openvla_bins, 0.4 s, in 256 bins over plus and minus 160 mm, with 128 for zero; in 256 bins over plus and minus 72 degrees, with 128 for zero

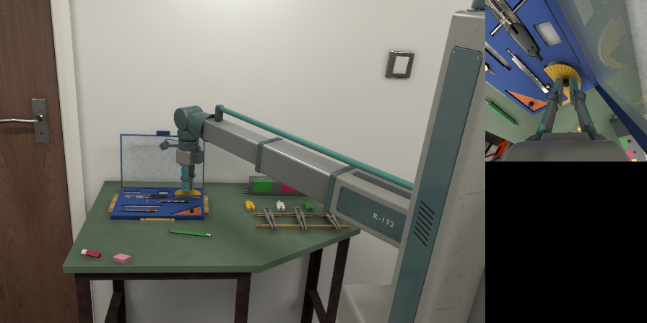R -176 80 1377, -6 93 36, 42 -31 85, 10. Camera 630, 6 -93 -36

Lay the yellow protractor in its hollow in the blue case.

127 136 132 127 128 128 21
